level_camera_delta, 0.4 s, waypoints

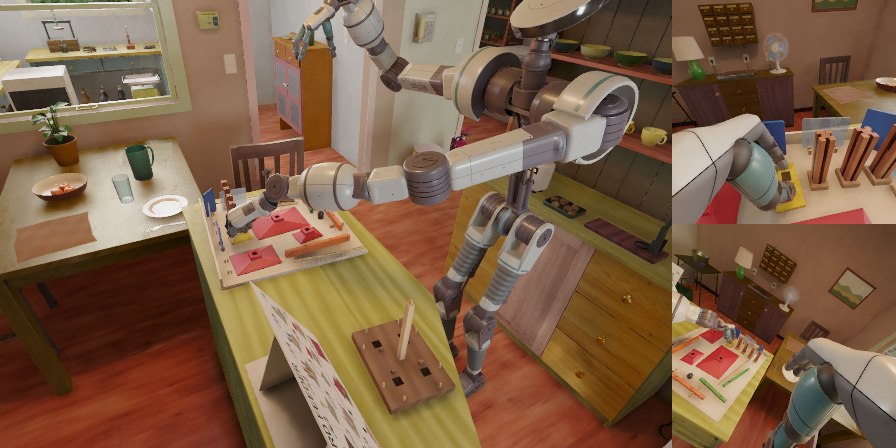R -66 295 1574, 0 100 -1, -88 0 -47, 119, tips 21 -14 152, 30 130 154, 6 130 155. L -315 775 1082, -26 89 37, 81 0 58, 9, tips 21 -36 154, 24 -77 155, 9 -55 92. Base. Camera 822, 1 56 83, 100 -2 0

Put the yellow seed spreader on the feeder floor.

R500500500t500500500 L500492500500500500491t501491497i501508497m500501493 B500500500
